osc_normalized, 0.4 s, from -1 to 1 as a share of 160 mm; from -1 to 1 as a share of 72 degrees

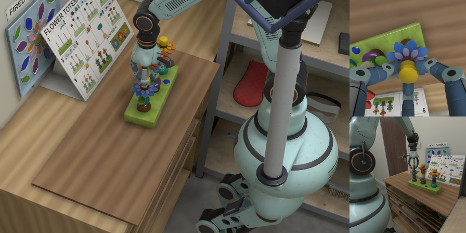R 397 92 189, -1 0 -100, 59 81 0, 25, tips 0 -21 146, 19 9 147, -16 10 146. Base. Camera -184 1170 1378, 26 -62 -74, -88 -47 8

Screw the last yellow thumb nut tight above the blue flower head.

[-0.002, -0.001, 0.000, -0.007, -0.001, -0.711, 0.86, 0.000, 0.000, 0.000, -0.007, 0.007, 0.000, -0.007, -0.003, 0.000, 0.000, 0.000, 0.000]
